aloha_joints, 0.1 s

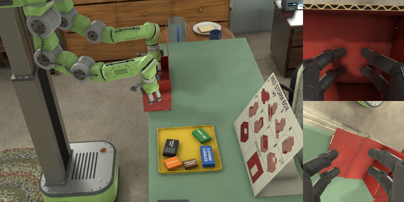R joints 16 -7 64 50 82 -146 -67, 500 -225 69, -1 38 -92, -46 82 34, 49, tips 18 -33 146, 18 32 146, -18 33 147, -18 -33 147. L joints -17 -1 55 48 42 -122 -31, 535 57 18, 6 -1 -100, 1 100 -1, 24, tips 19 20 146, 18 -21 146, -18 -21 146, -18 21 147. Torso joints 734. Base. Camera 572 -1769 1172, -4 81 -59, 100 -1 -8
[-0.299, -0.013, 0.955, 0.832, 0.728, -2.122, -0.549, 0.19, 0.019, 0.020, 0.146, 0.018, -0.021, 0.146, -0.018, -0.021, 0.146, -0.018, 0.021, 0.147, 0.279, -0.130, 1.116, 0.870, 1.425, -2.552, -1.173, 0.39, 0.018, -0.033, 0.146, 0.018, 0.032, 0.146, -0.018, 0.033, 0.147, -0.018, -0.033, 0.147, 0.734, 0.000, 0.000, 0.000]

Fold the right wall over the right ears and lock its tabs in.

[-0.300, -0.022, 0.931, 0.845, 0.697, -2.090, -0.572, 0.08, 0.018, 0.021, 0.147, 0.018, -0.013, 0.146, -0.018, -0.021, 0.147, -0.018, 0.021, 0.147, 0.347, -0.143, 1.163, 0.770, 1.456, -2.511, -0.988, 0.39, 0.018, -0.033, 0.146, 0.018, 0.032, 0.147, -0.018, 0.033, 0.147, -0.018, -0.033, 0.147, 0.733, 0.000, 0.000, 0.000]
